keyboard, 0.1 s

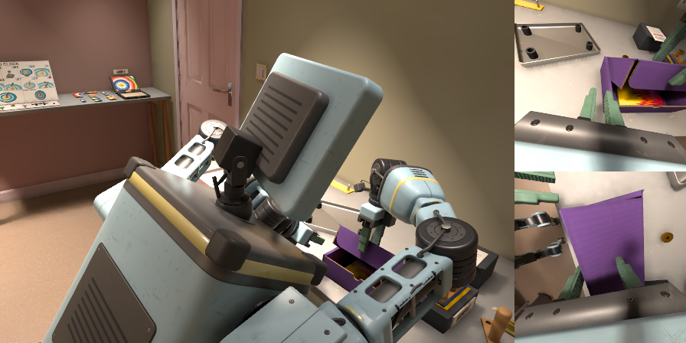R 332 564 820, -9 99 -7, 76 11 64, 56. L 204 598 887, 73 57 38, 48 -3 -88, 16. Base. Camera 700, 2 40 91, 100 -5 0

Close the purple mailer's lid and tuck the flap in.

R> a2 f4 s2 i2 l2 x1 L> a6 r7 w6 k3 e2 j3
